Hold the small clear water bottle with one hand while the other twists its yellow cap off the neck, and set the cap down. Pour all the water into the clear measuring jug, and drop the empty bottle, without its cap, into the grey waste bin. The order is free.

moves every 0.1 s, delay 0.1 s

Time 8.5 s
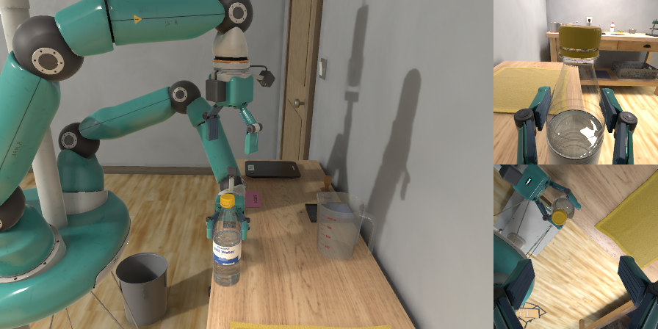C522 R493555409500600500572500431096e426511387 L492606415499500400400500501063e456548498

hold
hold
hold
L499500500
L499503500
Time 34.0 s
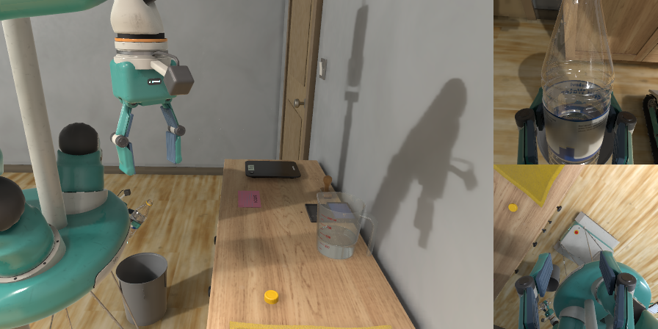C522 R468545364500600500425500434058e398504368 L380714602580560502504499400058e352618565

L499508493
hold
hold
hold
hold
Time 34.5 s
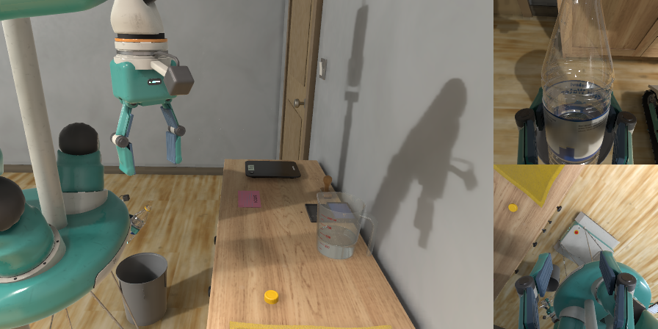C522 R468545364500600500425500434058e398504368 L379717599580560502502500400058e352622563

hold
L501499501
L501500501
hold
hold
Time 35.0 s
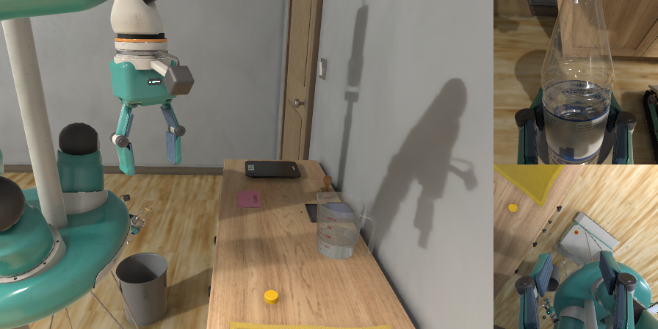C522 R468545364500600500425500434058e398504368 L380717600580561502502500400058e352622563

hold
R500500500 L500500500
R500504500e500505500 L500503500e500503501
R500509500e500510500 L500508499e500508501
R500513500e500515500 L500513500e500514501
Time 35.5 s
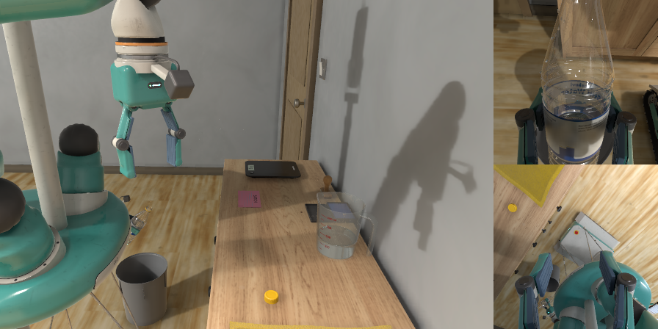C522 R468547364500600500425500434058e398504368 L380719600580561502503500400058e352623563

R500517500e500519500 L500517500e500519500
R500521500e500521500 L500522500e500524498
R500525500e499521500 L500525500e501529495
R500524500e499520500 L500524500e501528496
R500520500e500520500 L500520500e500522499
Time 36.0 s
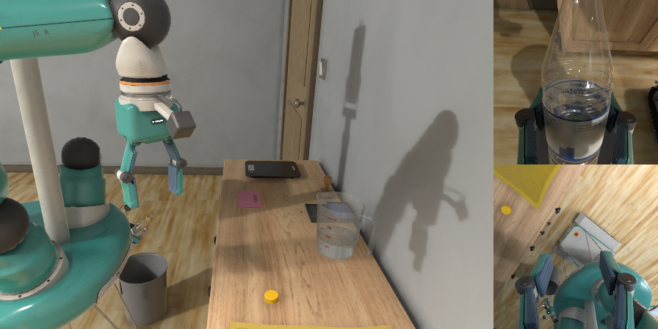C522 R468559364500600500425500434058e398515368 L380731599580560502502499400058e352635562

R499518500e500520500 L500519500e500519500
R499519500e500520500 L500519500e500520500
R500520500e500520500 L500520500e500521499
R500520500e500520500 L499520500e500522499
R500519500e501521500 L500519500e500519500
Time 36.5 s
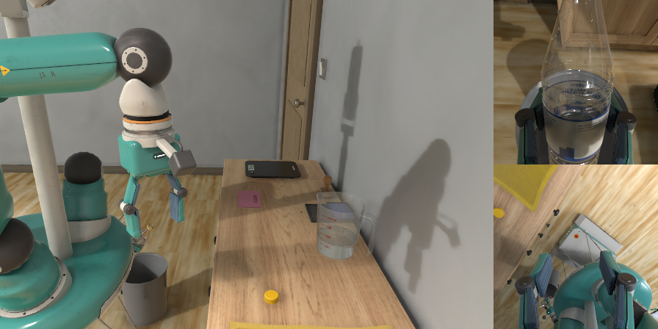C522 R468571364500600500425500434058e397526368 L380743600580561502502500400058e352648561

R500518500e501521500 L500519500e500519501
R500519500e500521500 L500520500e500521500
R500520500e500521500 L500520500e500521500
R500520500e500521500 L500519500e500520500
R500520500e500520500 L500519500e500520500
